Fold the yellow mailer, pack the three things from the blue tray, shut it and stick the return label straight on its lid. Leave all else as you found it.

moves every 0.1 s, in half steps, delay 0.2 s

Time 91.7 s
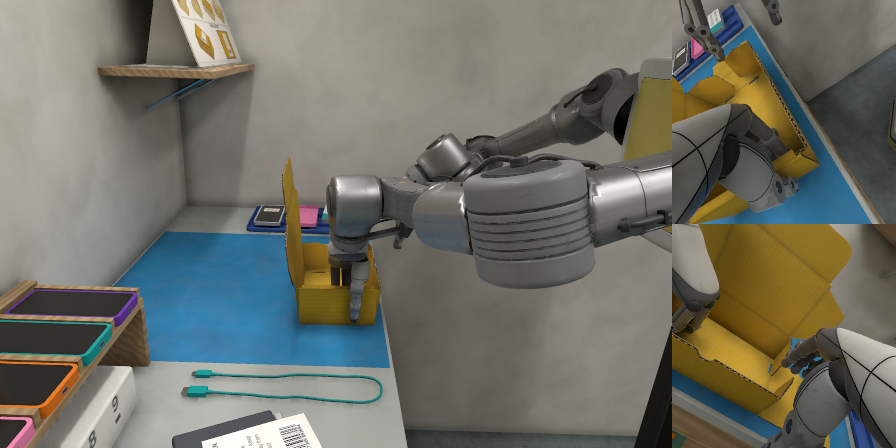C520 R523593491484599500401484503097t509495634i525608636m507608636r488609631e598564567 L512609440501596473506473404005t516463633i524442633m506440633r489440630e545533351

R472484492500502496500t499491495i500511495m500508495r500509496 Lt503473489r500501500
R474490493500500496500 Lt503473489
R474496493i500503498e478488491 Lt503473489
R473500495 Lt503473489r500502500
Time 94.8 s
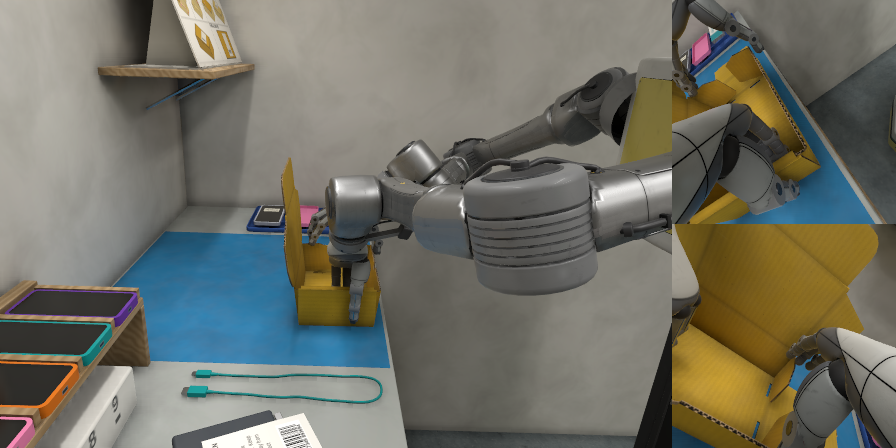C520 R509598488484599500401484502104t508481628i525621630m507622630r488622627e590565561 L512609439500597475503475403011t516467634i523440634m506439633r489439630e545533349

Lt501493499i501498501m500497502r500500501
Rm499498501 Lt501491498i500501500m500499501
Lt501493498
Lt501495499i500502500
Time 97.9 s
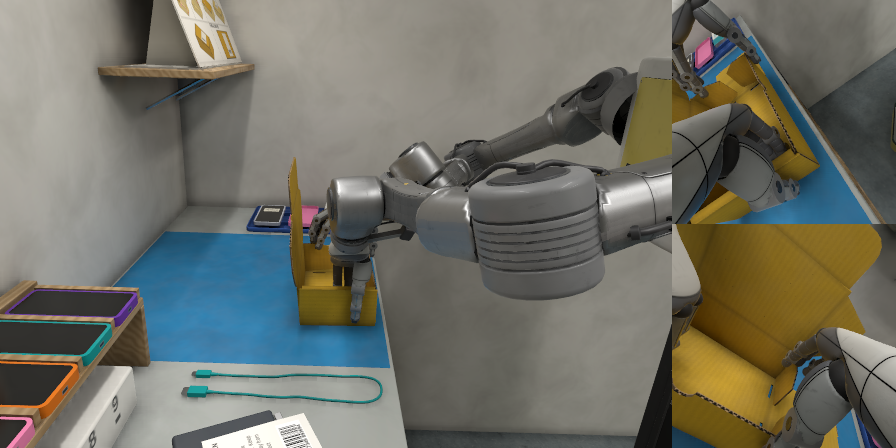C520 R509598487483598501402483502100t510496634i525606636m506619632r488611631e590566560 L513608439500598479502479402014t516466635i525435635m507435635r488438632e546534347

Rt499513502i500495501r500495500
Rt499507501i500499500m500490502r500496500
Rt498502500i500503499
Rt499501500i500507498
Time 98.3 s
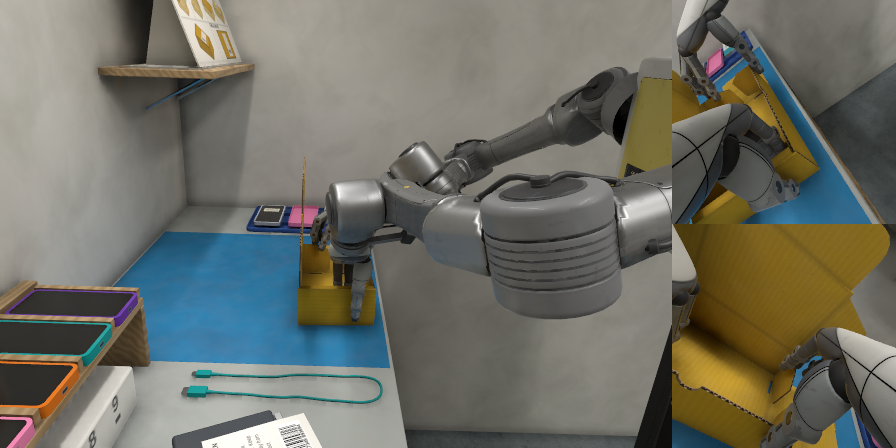C520 R509598487483598501402483502088t511503636i525600638m507616634r489607631e590566560 L513607439501599486502486401015t516466635i525435635m507435635r488438632e547535344

Rt499501500m500493502
Rt499502500i500507498 Lt501491498i500504499m500502499r500502499
Rt499502500 L505496496500496500500t502481494i499510497m500505498r500504499
Rt499503501 Lt503471489i498515495m500508497r500505498
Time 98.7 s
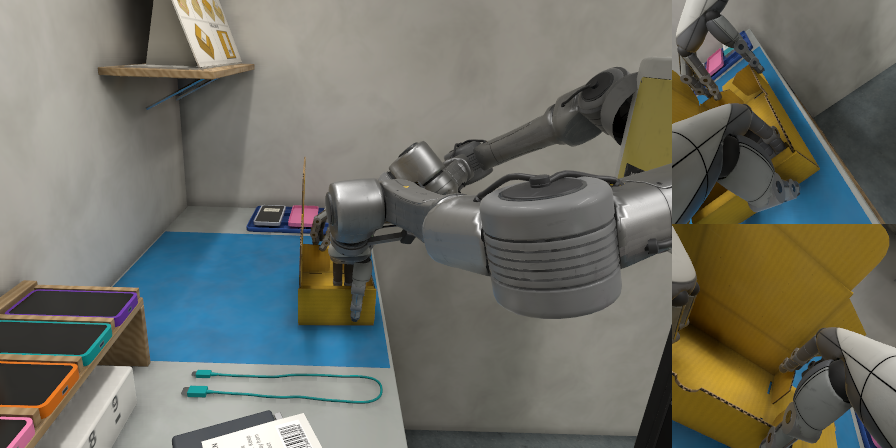C520 R509598487482598501402482502089t510501636i524598638m507614634r489605631e590566560 L513607439501599486502486401015t516466635i525435635m507435635r488438632e547535344

Rt499502501 L503498495t503471488i498515494m499508497r500506498
Rt499502500 L502498496t502475489i498513494m499506497r500505498
Rt499501500i501506499m500494502 L502498496t502476489i498514494m499507497
Rt499501500 Lt502476489
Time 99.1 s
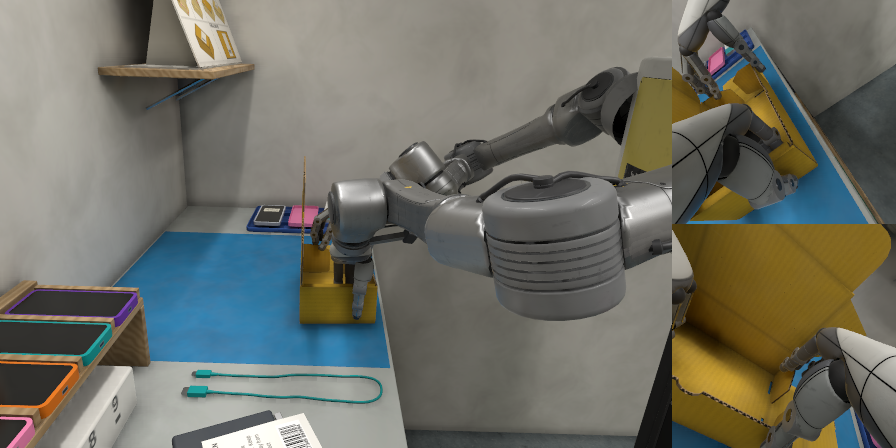C520 R509598487482598501402482502091t510499636i524599638m507614634r489605631e590566560 L513607439501599486504486401004t517459633i525439634m507439634r488440631e548535343

Rt499503500 Lt502476490
Rt499504500i500501499m500494501 L500500496t501476490
Rt499503500 Lt501476490
Rt499501500i500501499 Lt501476490r501506498
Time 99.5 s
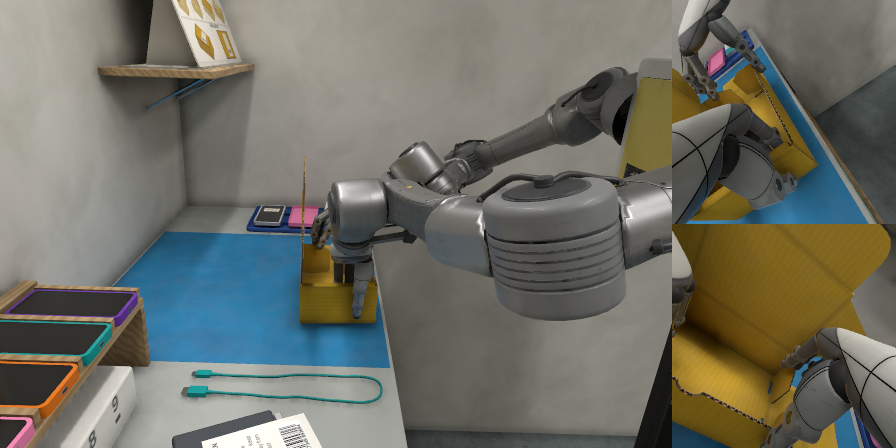C520 R509598487482598501402482502094t510500635i525604637m507614635r489605631e591566560 L513607439501599486504486401004t517459633i525439634m506439634r488440631e548535343

Rt499500500i500505498 L502498496t501476490
Rt499499500m500495501 Lt501476490
Rt499499500 L502502496497498501500t501476490
Rt499500500 L503510499491496500500t501476490
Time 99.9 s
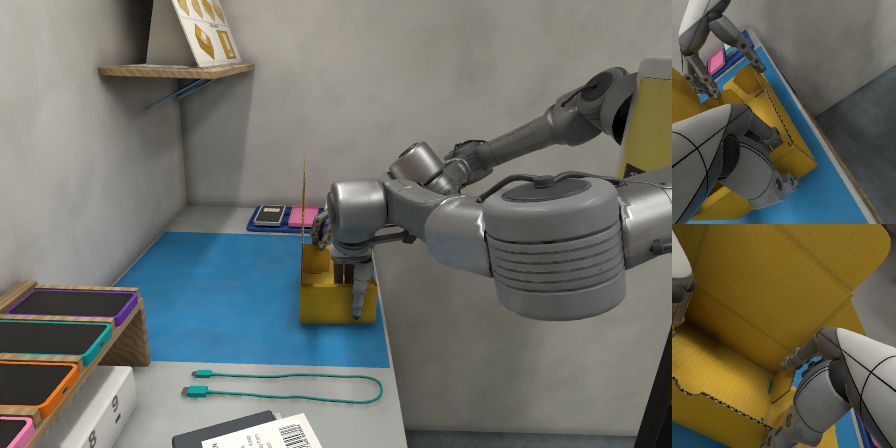C520 R509598487482598501402482502092t510499635i524600638m507614634r489605631e591566560 L513607438501599486504486401004t517459633i525439634m506439634r489440631e548535343

Rt499502501m500494502 L502514501485496499500t500476490
Rt499504501i500504499 L501514503482498500500t500476490
Rt499505501i500503499 L502520501480500499500t501475489
Rt499502500i501504499 L502524501480500499500t501474489i498511496m500505498e487494543
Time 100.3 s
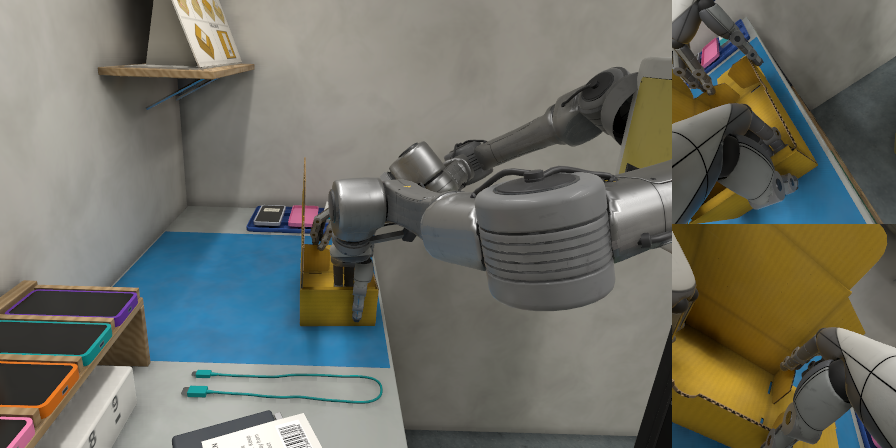C520 R509598487482598501402482502094t510498635i524601638m507615634r489605631e590566560 L513608439502598479506479402004t517460634i525440634m506440634r489441631e547535346

Rt499501500 L501526498483500498500t503472488i498511496r500502499e490496537
Rt499501500 L500526496487500500500t503471488
Rt499503500 L501524494489500499500t503470488
Rt499504500i500502499 L501524494t503470488
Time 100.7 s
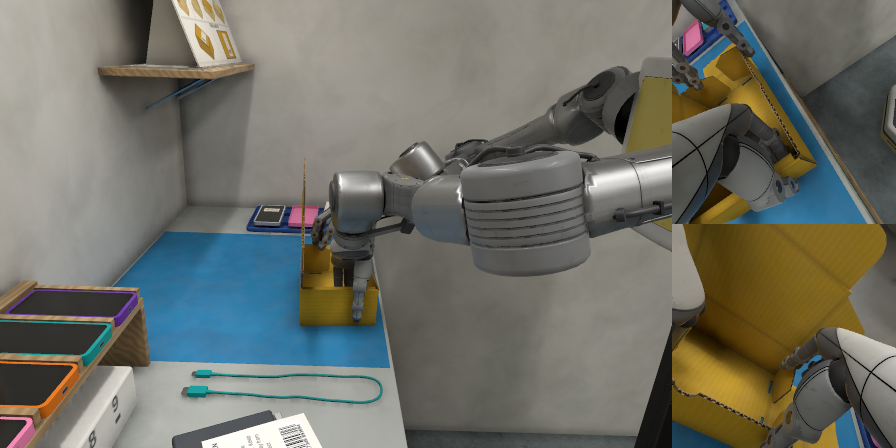C520 R509598487482598501402482502094t510499635i525602638m507616634r489605631e590566560 L513609439501595468505468406005t516463634i525443633m506442632r489443630e544532353

Rt499504500 Lt503470488
Rt499502500i500504499 Lt503470488
Rt499500500i500506498 Lt503472489
Rt499499500i500507498m500494501 L502518492498498499500t501486496i499504499m500502500r500501500
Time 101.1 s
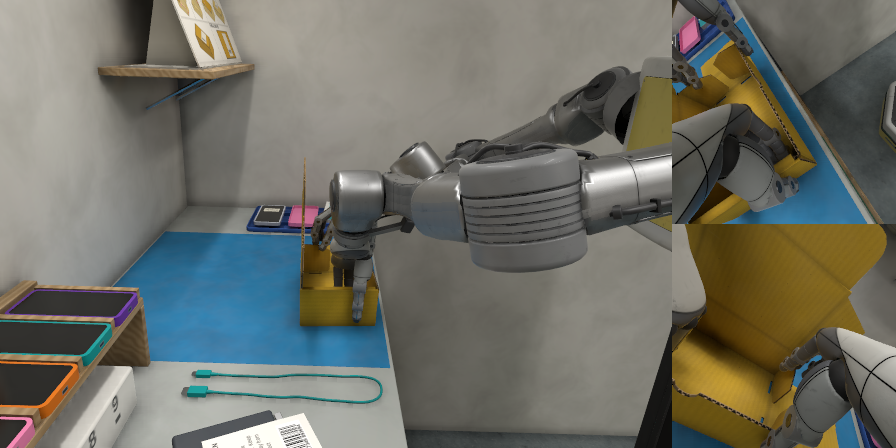C520 R509598487482598501402482502091t510500635i524599638m507616634r489605631e590566560 L513609439501594466505466406005t516463634i525443633m506441633r489443630e544531354

Rt499498500 L505510491507498499500t500501500i500500501m500499500r500499500
Rt499499500 L506502489513498500500i500499500
Rt499502501 L504498488518500500500r500499500
Rt500505501i500504499m500494502 L501486489522500500500t500501500i500500499m500499500r500499500
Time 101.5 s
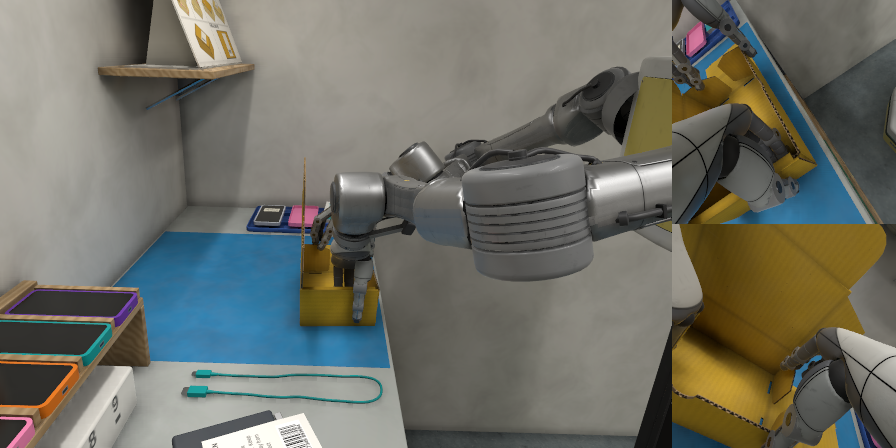C520 R509598487482598500402482502096t510496635i524602638m507614634r489605631e590566560 L513609439501596471506471404007t516464634i525441634m506441633r489442630e545532352

Rt500505501 L498476490524500501500t500502500i500499499m500498500r500499500
Rt500505501 L491466491526500502500t499505500i500495500m500494500r500495500
Rt499503500 L484458492529500501500i500492501m500492501r500491500
Rt499503500 L486464493522500500500i500492502m500493502r500489501
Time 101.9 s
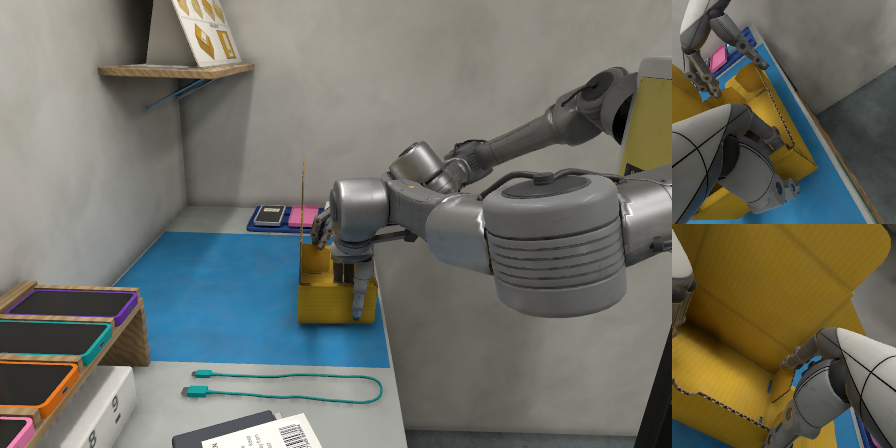C520 R509598487482598500402482502095t510497635i524603638m507615634r489605631e590566560 L513606438501599488506488401011t516466634i525439633m506438633r489439630e548535343

Rt499504500i501502499 L493484496r500493501
Rt499505501i500501499 Lr500498501
Rt499505501
Rt499502501i500504499
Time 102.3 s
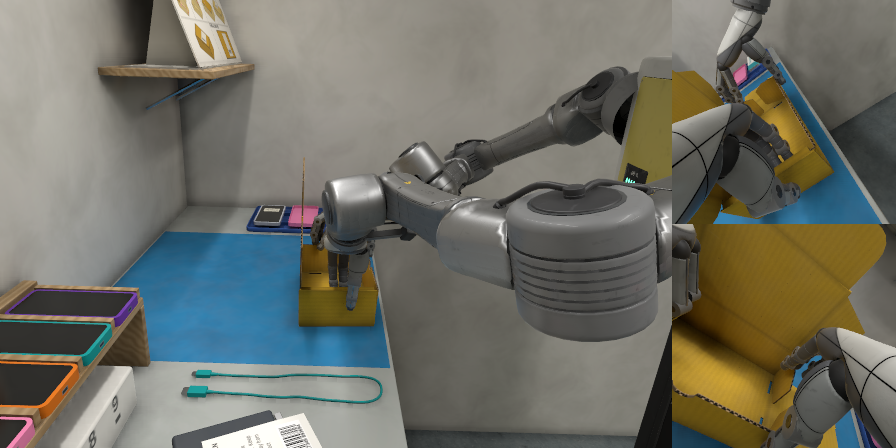C520 R509598487482598501402482502094t510499635i524602638m507615634r489605631e591566560 L510600438500600500506500400023t515469634i525430635m506430635r489429631e550535337

Rt499501500i501506498m499494501 L501500498
Rt499504501i501504499m499493502 L499494497504500502500i500499500
R502510501t499513502i500499500m499491502 L490470497513500500500
Rt499514502m500490502 L482448491522500500500
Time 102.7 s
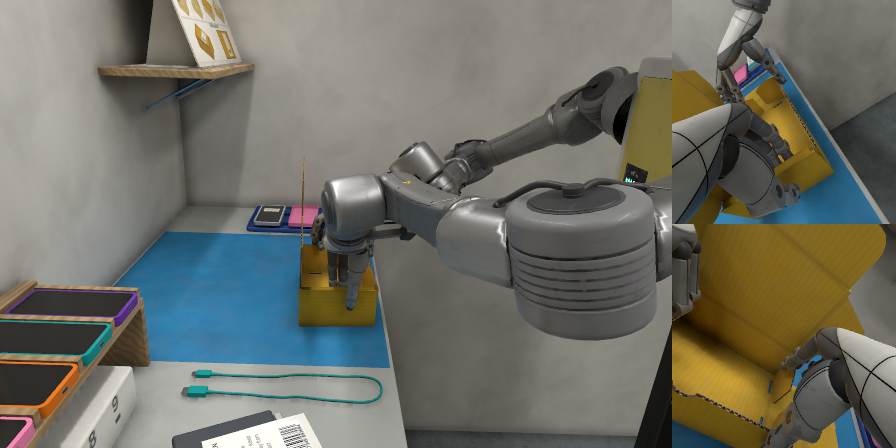C520 R509598487482598501402482502094t510498635i524601638m507615634r489605631e590566560 L510600438500600500506500400023t515470634i525430635m506430635r489429631e550535337

Rt499512501 L486454475526500502500
R501510498t499510500i500502499 L495474466526500502500
Rt499511500 L500496478515500501500e516510474
Rt499512501i500502499 L501512494
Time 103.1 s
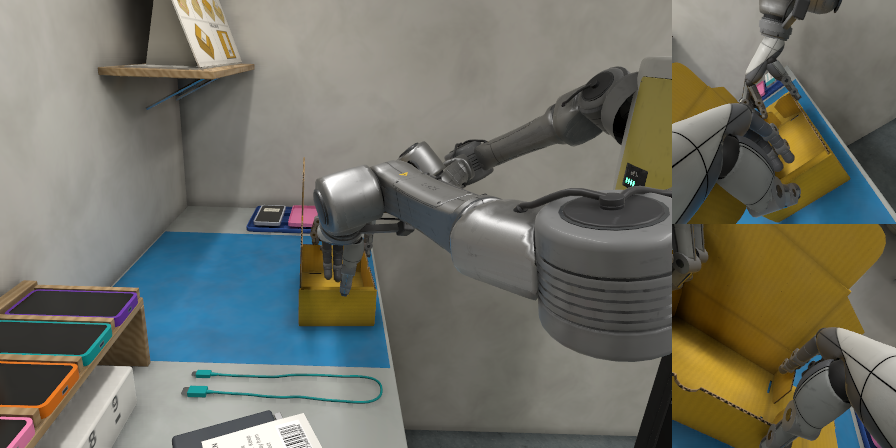C520 R509598487482598501402482502086t511503636i524596639m507615634r489605631e591566560 L507591435499599516506516401024t515470634i525429635m506430635r489429631e553535331

R501510503t499512501m499488501 L500526500501502498500
Rt499514501i500502499 L502534501
Rt499514501 L502524501500500500500
Rt499514500i500503499m500488502 L502518496m501499502
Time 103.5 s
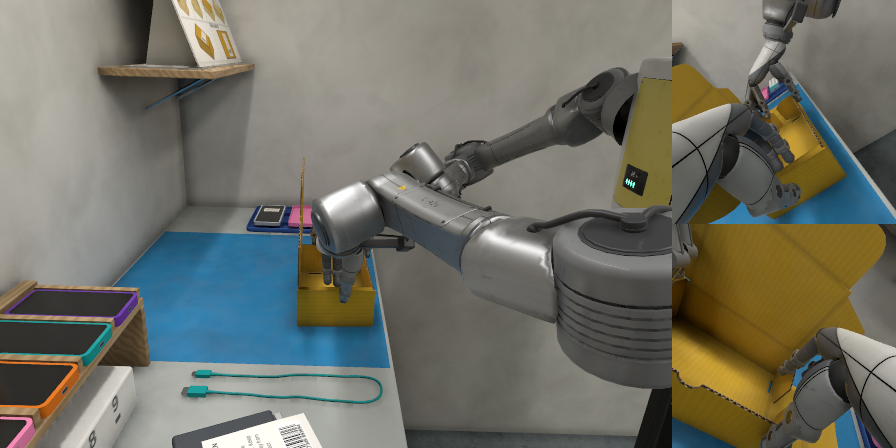C520 R509598487482598501402482502082t511505636i524592639m507615634r489605631e591567560 L507594434499598521505521402024t515470634i525429635m506430634r489429631e556538327

Rt499515500i501503499 Lm501498503
Rt499515500 Li500501500
Rt499514500 Lm500498503
Rt498513500 Lm500498504
Rt498513500 Li500502500
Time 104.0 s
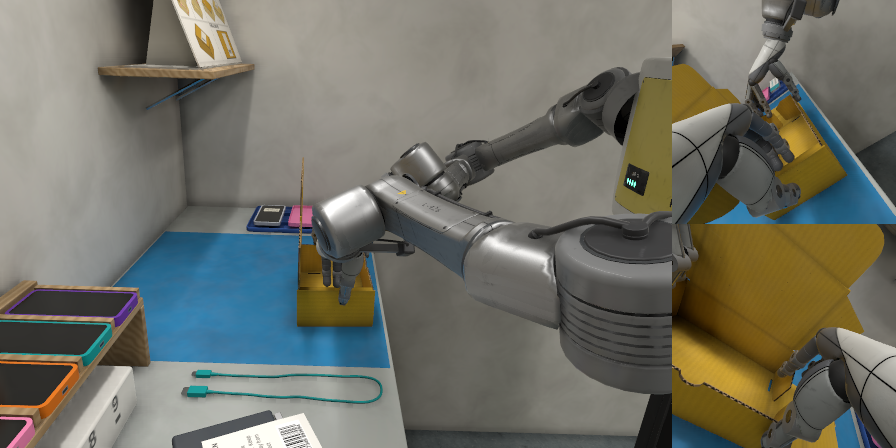C520 R509598487482598501402482502077t511508637i524589640m507613634r489605631e591567560 L507595434498598522505522403024t515470634i525429635m506430633r489429631e556539327

Rt498513500 Lm500497505
Rt498512500
Rt498512500
Rt498512500 Lm501496504
Rt498512500
Rt498512500 Lm501495504
Rt498512500
Rt498512501i500506499 Li499502499
Rt498512501 Lm500495504
Rt498512500 Lm500494505
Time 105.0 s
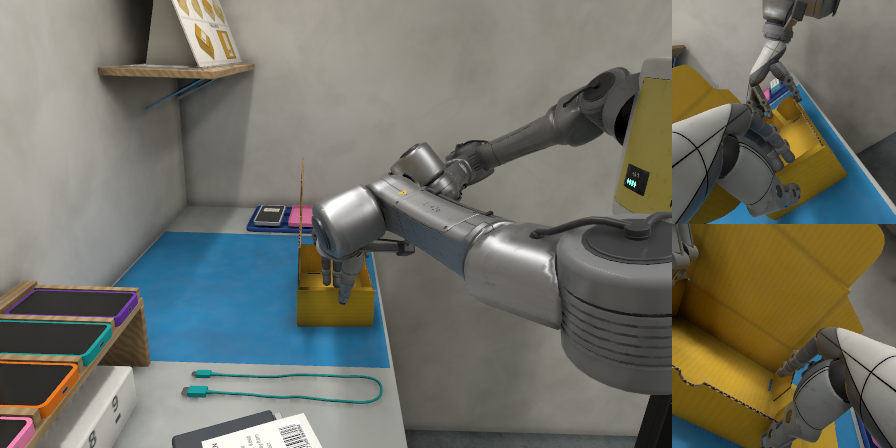C520 R509598487482598501402482502077t511508637i524589640m507613634r489605631e591567560 L507594434498597522505522403024t515470634i525429636m507430635r489429631e556539327

Rt499514500i500504499
Rt499515500i500503499 Li500502500m500494505
Rt498515500
Rt498512500i500505499 Lm500493504
Rt498509500i501507499m500492502
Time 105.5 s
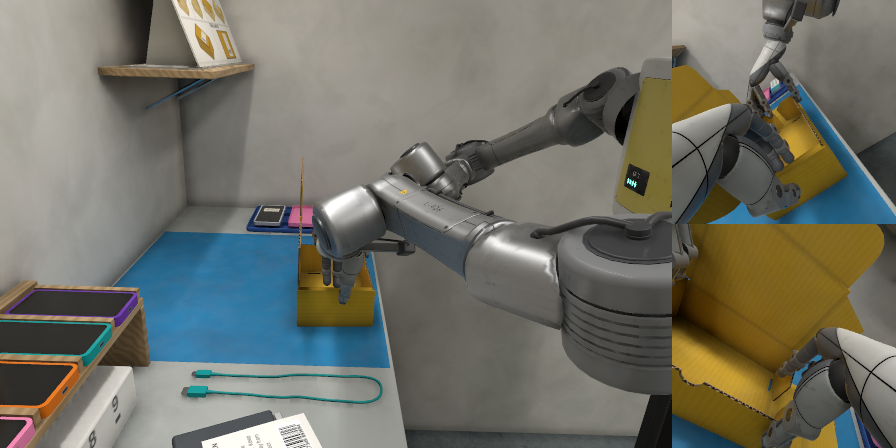C520 R509598487482598501402482502076t511508637i523589640m507612634r489605631e591567560 L507594434497597522505523403024t515470634i525430635m507430635r489429631e556539327

Rt498507500i501509499
Rt498505500m500493502
Rt498504500i500508498 Lm500493504
Rt498504500
Rt498502500i500506498m500495501 L503524499m500492504
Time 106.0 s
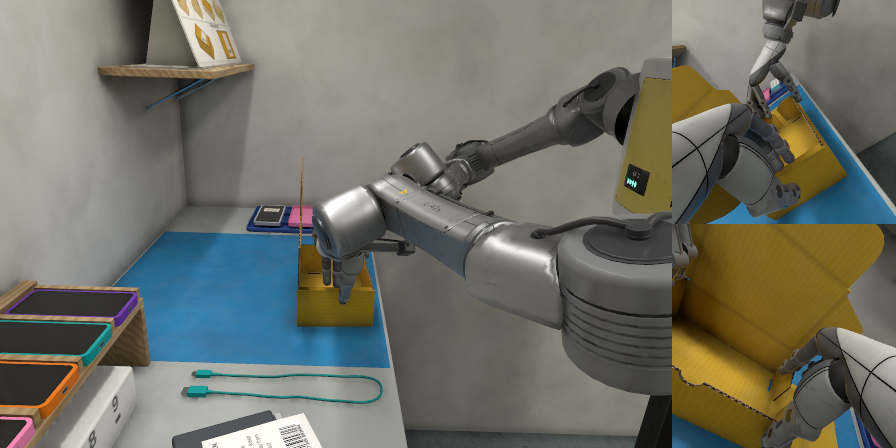C520 R509598487482598501402482502079t511507637i524594639m507611634r489605631e591567560 L507594434498597522505523403024t515470634i525430636m506430635r489429631e556539327

Rt498494499i501510498m500497501r500503500 L503528499
Rt498488498i501514497m500498501r500505500 L503532499
Rt498487497i501513497m500499501 L501528498m500499500
L502516496i500505499m500505497
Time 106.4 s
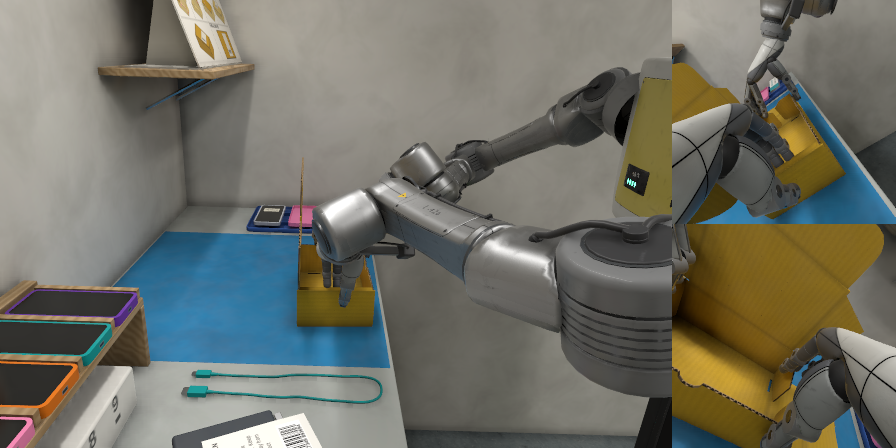C520 R509598487482598501402482502085t511503636i524599638m507610634r489607631e591567560 L507597434498598522505522403028t515470634i525427636m507423639r489427632e556540327

Rm500500502 L503508495m500506497
Lr499503499
Lm500502499
Rm500498502 L502504496i499505499m500502499r500503499
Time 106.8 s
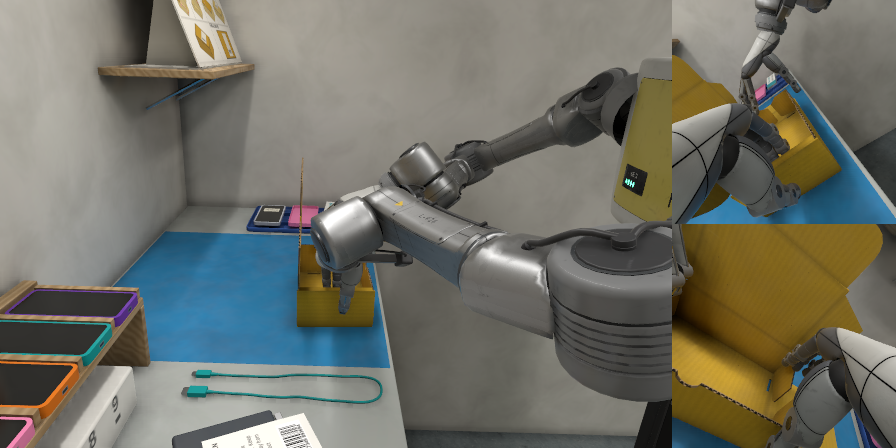C520 R509598487482598501402482503101t509492634i525608636m507611634r489610631e591567560 L507599434499598521505521402026t515470634i525428636m507427636r489427632e556541328

Rm500497502 Lm500502499r500503499
Rm500496502 Lm500502499
Li500504499m500502499
Rm500495501
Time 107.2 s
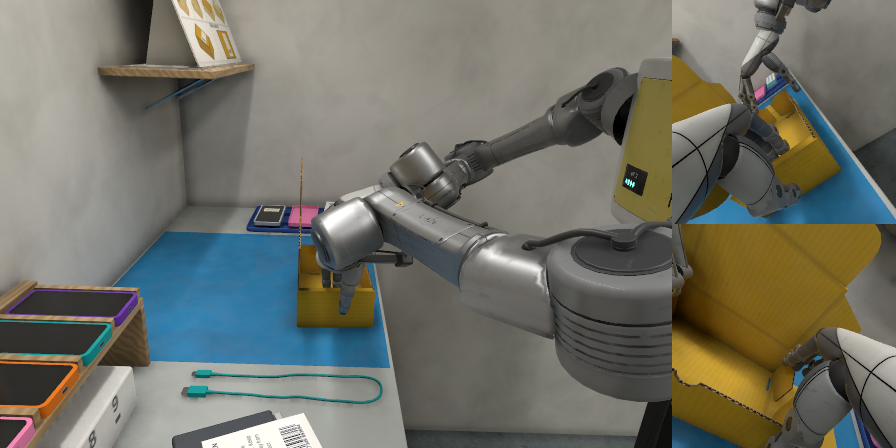C520 R509598487482598501402482503102t509492633i525608636m506612635r489610631e591566560 L507600434499598521505521402025t515470634i525429636m506429636r488429631e556541328

Lm500502499
hold
Rm500494501 Lr501502500
Rm500494502
hold
Lr500502500
Rm501493501
Lm500502500
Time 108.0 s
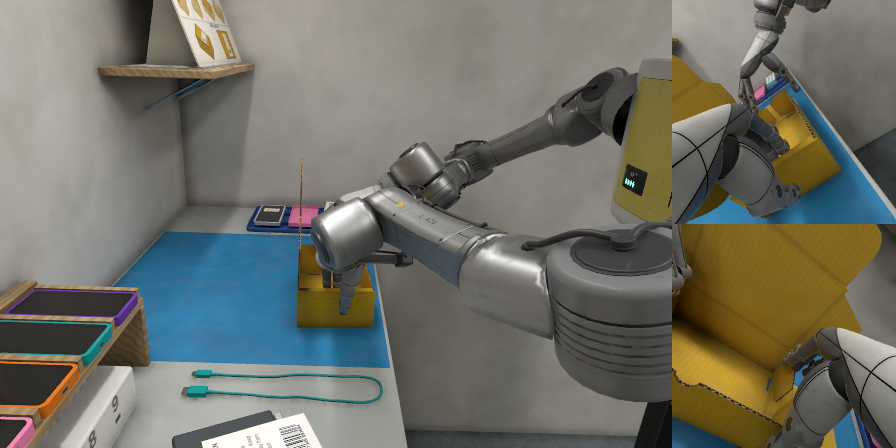C520 R509598487482598501402482502101t509492633i525608636m506612635r489610631e591566560 L507600434499598521505521402024t515470634i525430635m506429635r489429631e556541328

hold
Rm500493502
Rm500492502
Rm499492502 L501494498i500503499
L501474507
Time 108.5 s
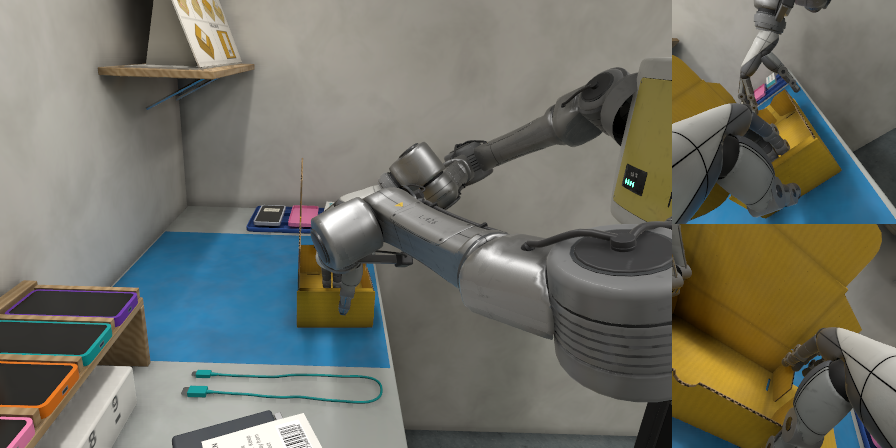C520 R509598487482598501402482502101t509492633i525608636m507611635r489610631e591566560 L507600434499598521505521402024t515470634i525430635m506430635r489429632e556541328

L501452512502494501500i499502499
L503438508504480502500
L504444505506472501500r500500499
L505470503i500498501m500499500r500499500
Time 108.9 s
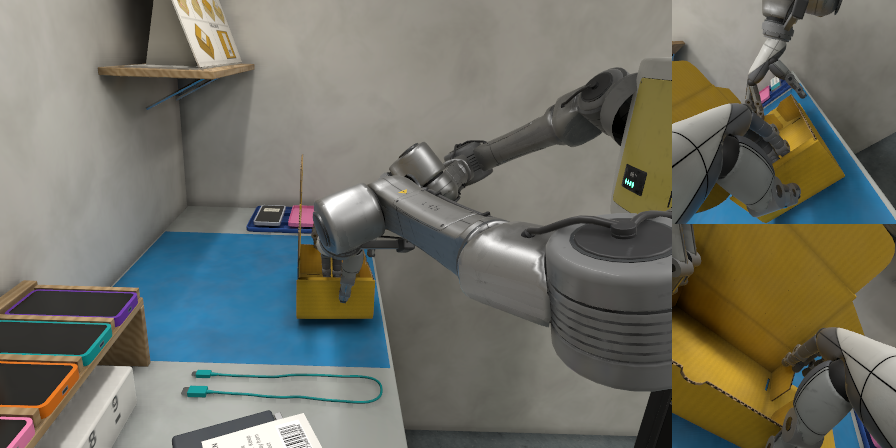C520 R508598487482598501402482502101t509492633i525608636m506610635r489610631e591566560 L507593436498598521509522403022t515470634i525432635m506431635r489430631e555539328

Rm500491501 L504492502i501498501r500498500
hold
Lm500499500
Li500499500
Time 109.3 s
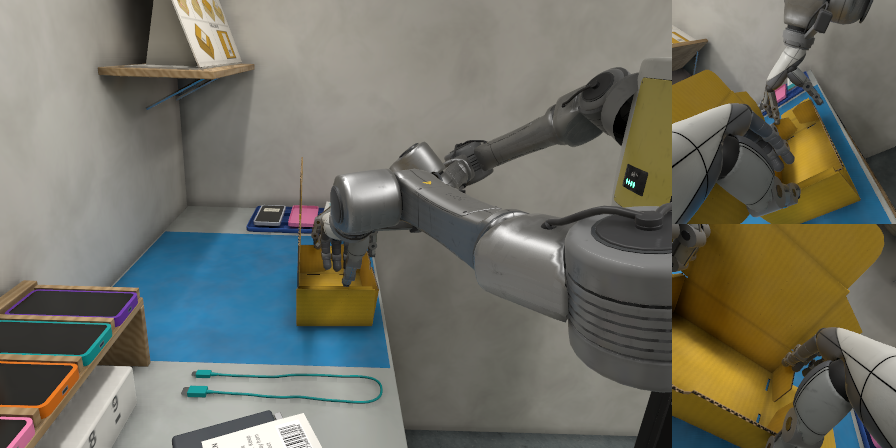C520 R509598487482598501402482502101t509492633i525608636m506611635r489610631e590566560 L507587436495597523519524405023t515470634i525430635m506430635r489429631e557536325

hold
Rm500491502 L502498501
hold
hold
L483526502483514498500
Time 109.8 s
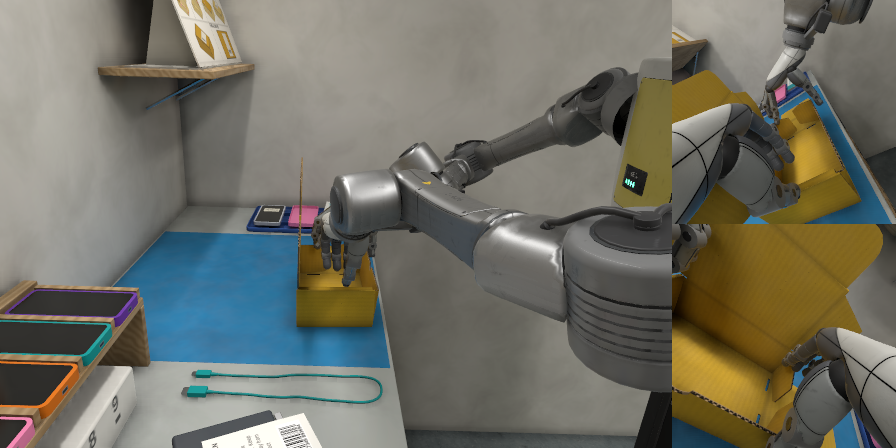C520 R509598487482598501402482502101t509492633i525608636m507611635r489610631e591566560 L507587437495597524519524405024t515470634i525429635m507429635r489429631e557536325

Rm500490501 L468552501466528496500
Rm499489501 L473562504466522496500
L488564505472508497500e475498557
L499560502478500500500
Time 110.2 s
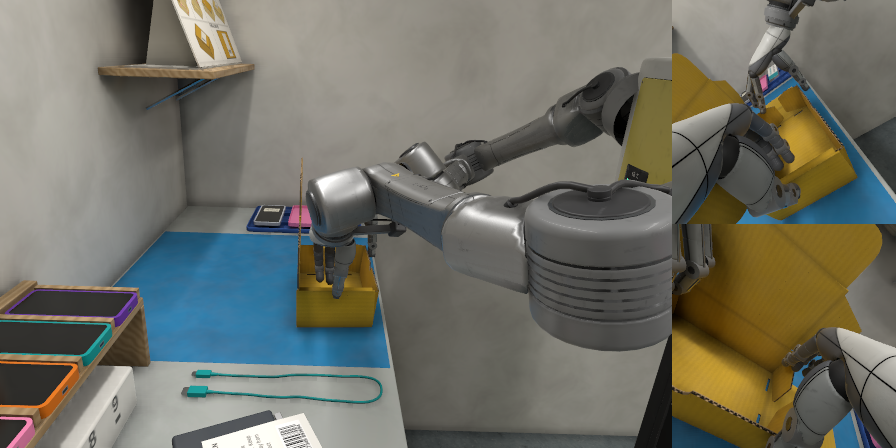C520 R508598487482598501402482502101t509492633i525608636m507610635r489610631e591566560 L503595436499600509507509401024t515470634i525429635m506429635r489429631e552534333

L500548500486500502500
L501528498493500501500
L503510499
hold
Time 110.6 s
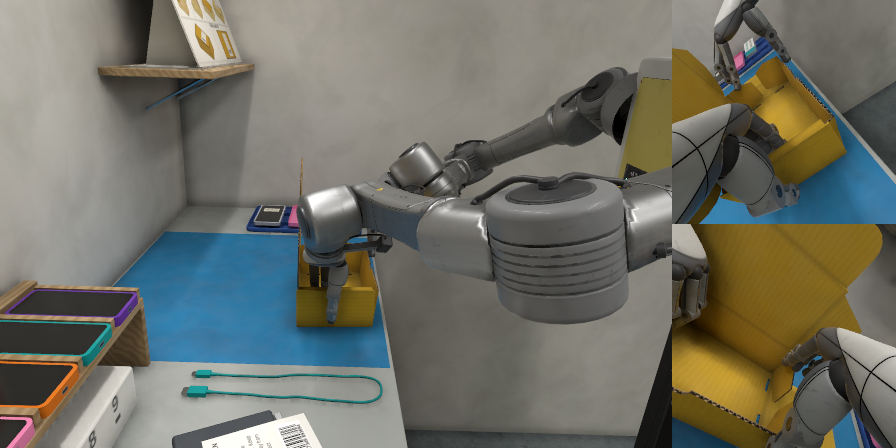C520 R508598487481598501402481502101t509492633i525608636m507610635r489610631e591566560 L502607436501600495505495400024t515470634i525429635m506429635r489429631e548535342

Rm499489502
Lt500499500i500501500m500501500r500501500
L501498498t501496500i500505500m500505500r500504500
Rm500489502 Lr500504500
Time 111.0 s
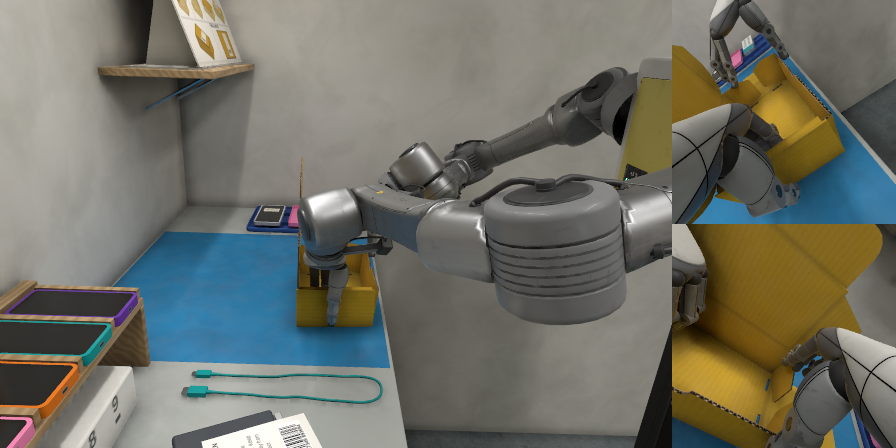C520 R508598487481598501402481502101t509492633i525608636m506611635r489610631e591566560 L502608436501600495505495400024t515470634i525429635m507429635r489429631e548536343

L503498499i500505500m500505500r500504500
Lt500497501i500505500m500505500r500504500
Li500505500m500505500r500504500
Rm500488502 Lt501496500i500505500m500505500r500505500
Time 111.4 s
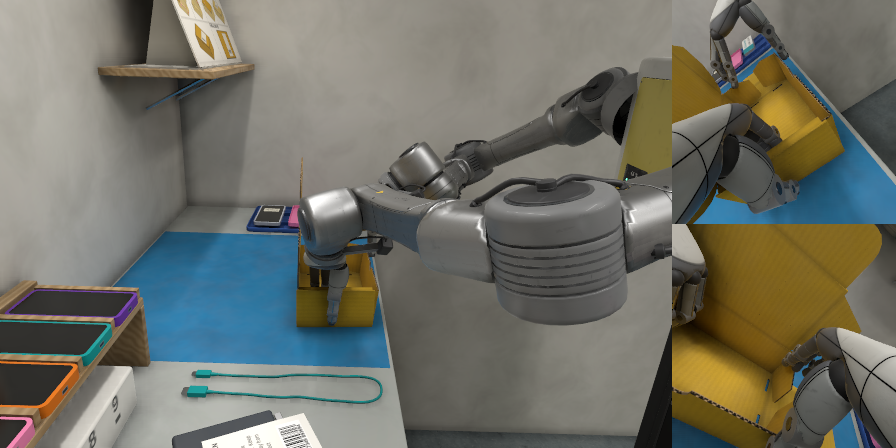C520 R509598487481598501402481502101t509492633i525608636m507610635r489610631e591566560 L502608436501600495505495400014t516466634i525435635m506435635r489433631e548536343

Lt501494500m500501500r500505500
L501500498i500500499r500505500
Lt500494498i499504498m500503498r500506500
Rm499488501 Lt502484493i498511496m500507497r500503499
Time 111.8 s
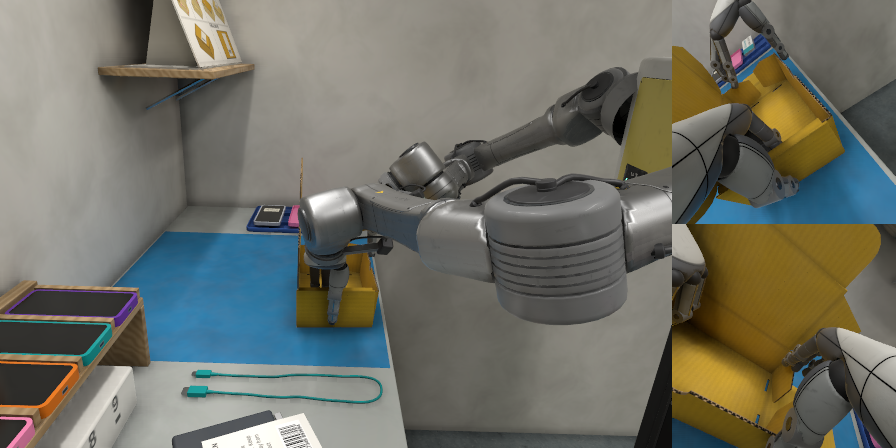C520 R508598487481598501402481502101t509492633i525608636m507610635r489610631e591566560 L502608436501600495505495400007t516462635i525439636m507438636r489439631e548536343

Lt503474488i497516494m499510496r500506498
Lt503472487i497516493r500506497
Lt503472488i497515494r500505498
R504504500t501504500m499493500r500497500 Lt503472488
R504486502499496493500t501507500i500498499r500493500 L501502498t503472488
R506468501500494496500t502509500i500495499m500491500r500490500e491472513 L501504498t503472487
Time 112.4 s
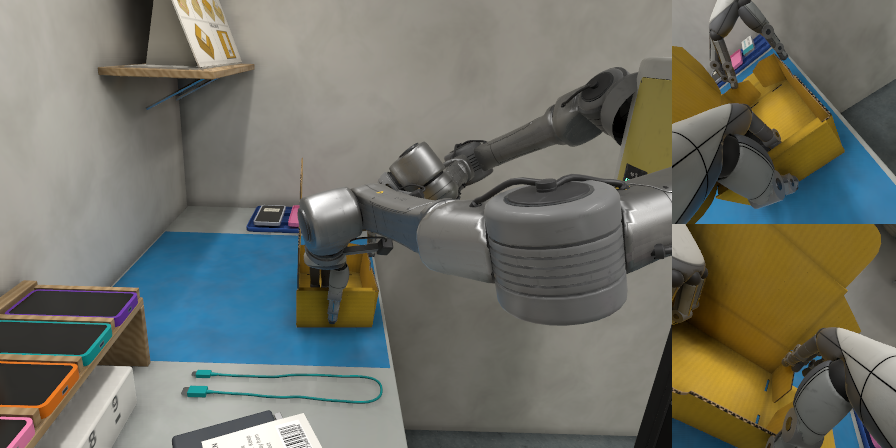C520 R508598487481598501402481502101t509492633i525608636m507610635r489610631e591566560 L502608436500600495505495400004t517461634i524441635m506440635r489441632e548536343

R516454499499494502500t502510500i500494499m500492500r500490500e494470515 L503504499t502472488
R527458491499494506500t502510500i500495498m500491500r500490500 Lt502472488
R533466479501490512500t502510500i500495499m500490500r500490500 Lt502472488
R536474460501486516500t502510500i500493500m500489500r500489500 L503506499t502472488
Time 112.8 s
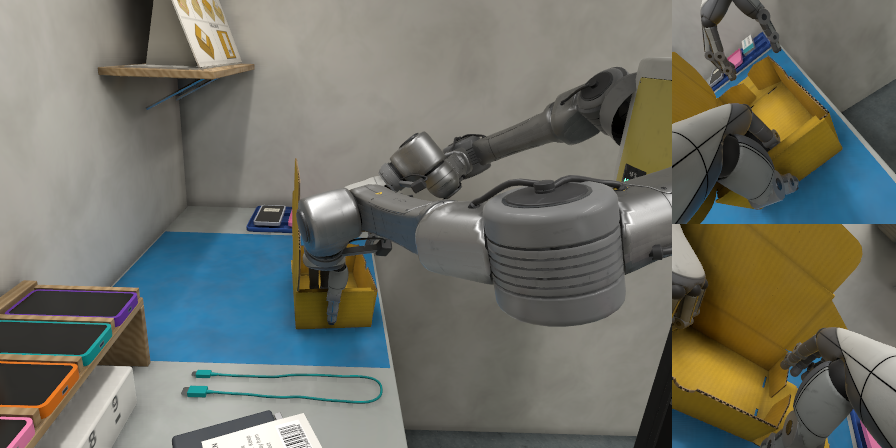C520 R510592487482598500402482499082t511503634i525602636m506600635r489600631e590562563 L502608436501600495505495400004t517461634i523441635m506441635r489442631e548536342

R542482441499482520500t502511500i500491500m500489500r500489500 Lt502472488m500507497
R543490426495478522500t502511500i500489500m500489500r500489500 Lt502472488
R542496416495474522500t501509501i500489500m500489500r500489500e505542473 Lt502472488
R541502408495472522500t501508501i500489500m500489500r500489500e503544468 Lt501472488
